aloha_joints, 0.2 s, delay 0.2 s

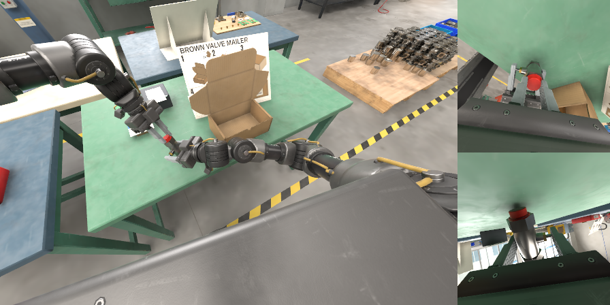R joints 40 21 -69 115 -14 -48 55, 505 73 58, 59 70 -41, -77 64 -1, 65. L joints 101 18 -107 82 -65 35 30, 533 85 114, -28 -34 -90, 77 -64 0, 26. Torso joints 675. Base. Camera 117 -22 558, 52 -17 -83, -31 -95 0
[1.754, 0.317, -1.873, 1.439, -1.127, 0.613, 0.515, 0.23, 0.703, 0.366, -1.200, 2.011, -0.244, -0.842, 0.961, 0.59, 0.675, 0.000, 0.000, 0.000]

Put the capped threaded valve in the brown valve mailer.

[1.757, 0.314, -1.875, 1.430, -1.130, 0.620, 0.509, 0.45, 0.701, 0.367, -1.201, 2.005, -0.245, -0.839, 0.961, 0.50, 0.675, 0.000, 0.000, 0.000]
